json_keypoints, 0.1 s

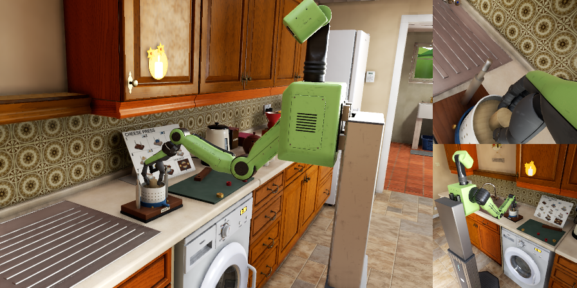R 659 -65 125, 0 0 -100, 97 24 0, 26, tips 15 25 125, 24 67 126, 6 66 125, -10 43 55. Base. Camera -117 1096 605, 39 -90 -22, -91 -40 4
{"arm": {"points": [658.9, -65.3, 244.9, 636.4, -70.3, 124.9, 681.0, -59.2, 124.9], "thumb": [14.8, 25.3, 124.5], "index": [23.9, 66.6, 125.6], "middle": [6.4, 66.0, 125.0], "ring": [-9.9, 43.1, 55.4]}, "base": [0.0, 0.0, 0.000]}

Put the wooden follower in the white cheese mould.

{"arm": {"points": [659.0, -65.4, 244.6, 634.5, -70.9, 124.6, 683.0, -58.7, 124.6], "thumb": [14.9, 22.9, 124.5], "index": [23.8, 69.6, 125.6], "middle": [6.5, 69.1, 125.0], "ring": [-9.9, 42.9, 55.6]}}
